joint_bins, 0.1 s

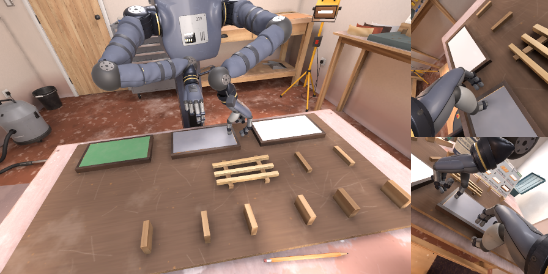R joints 70 31 -106 135 15 -109 116, 406 -100 64, 21 -4 -98, 95 -22 21, 34, tips 15 22 124, 24 72 125, 7 71 126, -10 40 66, -21 39 59. L joints 84 4 -104 77 75 -96 152, 526 5 39, -5 -21 -98, -22 -95 21, 33, tips 15 -21 124, 23 -70 125, 6 -70 125, -10 -40 66, -22 -39 60. Torso joints 635. Base. Camera 1025 -285 482, -74 24 -63, 36 93 -6

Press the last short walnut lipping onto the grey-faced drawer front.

128 128 128 128 128 128 128 92 128 128 128 128 128 128 128 128 128 128 128 128 128 128 128 128 128 128 128 128 128 128 82 128 128 128 128 128 128 128 128 128 128 128 128 128 128 128 128 128 128 128
